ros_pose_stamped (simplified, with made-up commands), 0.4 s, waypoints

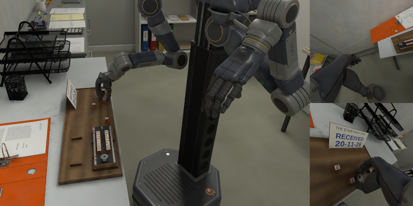R 301 -258 774, 0 0 -100, 26 -97 0, 29, tips 15 25 124, 24 69 125, 6 69 125, -10 40 66, -21 39 59. L 322 430 1111, 0 0 -100, -100 0 0, 96, tips 15 12 123, 21 -106 124, 4 -106 125, -13 -107 122, -28 -104 102. Base. Camera 810 773 1461, -53 -66 -54, -79 61 4
right_pose: {position: {x: 0.3005, y: -0.2582, z: 0.7739}, orientation: {x: -0.991, y: -0.130, z: -0.002, w: 0.000}}
right_gripper: {position: 0.0286}
right_thumb: {thumb_x: 0.0148, thumb_y: 0.0250, thumb_z: 0.1244}
right_index: {index_x: 0.0241, index_y: 0.0685, index_z: 0.1251}
right_middle: {middle_x: 0.0063, middle_y: 0.0687, middle_z: 0.1253}
right_ring: {ring_x: -0.0097, ring_y: 0.0401, ring_z: 0.0662}
right_little: {little_x: -0.0211, little_y: 0.0394, little_z: 0.0594}
left_pose: {position: {x: 0.3216, y: 0.4296, z: 1.1112}, orientation: {x: 0.707, y: -0.707, z: 0.000, w: 0.002}}
left_gripper: {position: 0.0960}
left_thumb: {thumb_x: 0.0150, thumb_y: 0.0120, thumb_z: 0.1231}
left_index: {index_x: 0.0211, index_y: -0.1057, index_z: 0.1242}
left_middle: {middle_x: 0.0040, middle_y: -0.1062, middle_z: 0.1253}
left_ring: {ring_x: -0.0125, ring_y: -0.1069, ring_z: 0.1215}
left_little: {little_x: -0.0281, little_y: -0.1044, little_z: 0.1022}
base: {forward: 0.0000, left: 0.0000, turn_left: 0.000}

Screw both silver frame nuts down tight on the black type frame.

right_pose: {position: {x: 0.3005, y: -0.2583, z: 0.7692}, orientation: {x: -0.992, y: -0.127, z: -0.001, w: 0.000}}
right_gripper: {position: 0.0158}
right_thumb: {thumb_x: 0.0147, thumb_y: 0.0298, thumb_z: 0.1245}
right_index: {index_x: 0.0241, index_y: 0.0617, index_z: 0.1252}
right_middle: {middle_x: 0.0063, middle_y: 0.0621, middle_z: 0.1254}
right_ring: {ring_x: -0.0098, ring_y: 0.0401, ring_z: 0.0659}
right_little: {little_x: -0.0217, little_y: 0.0395, little_z: 0.0596}
left_pose: {position: {x: 0.3214, y: 0.4296, z: 1.1113}, orientation: {x: 0.707, y: -0.707, z: 0.000, w: 0.002}}
